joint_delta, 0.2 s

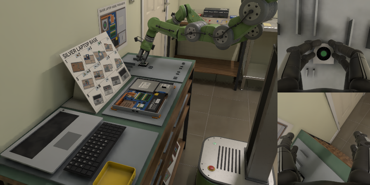R joints 8 -12 60 79 133 102 -74, 612 -339 958, 62 -35 -70, -73 -58 -36, 126, tips 18 -77 146, 18 76 146, -18 77 145, -18 -76 145. L joints -28 43 30 21 142 91 -84, 691 -77 838, 34 2 -94, 8 -100 1, 13, tips 18 16 143, 18 -13 143, -18 -29 146, -18 29 146. Torso joints 643. Base. Camera 183 1308 1392, 31 -82 -47, -94 -35 -1

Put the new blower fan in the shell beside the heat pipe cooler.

Rt500501501i500500500m500500501r500500500 L500499502500499502500499t500500500i500501500m500517496r500482495 B500500500
